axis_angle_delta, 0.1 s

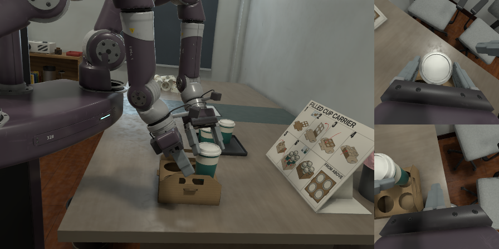R 347 150 153, 51 19 -84, 42 -90 6, 0. L 359 294 162, 52 -38 -76, -59 -81 1, 79. Base. Camera 549 -488 493, -31 90 -31, 93 35 10

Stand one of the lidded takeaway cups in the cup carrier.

right position: 0.0 0.0 0.0
left position: -0.1 0.0 -4.2; rotation: 0.76 0.26 0.60 0.3; gripper: 7.5
base: 0.0 0.0 0.0
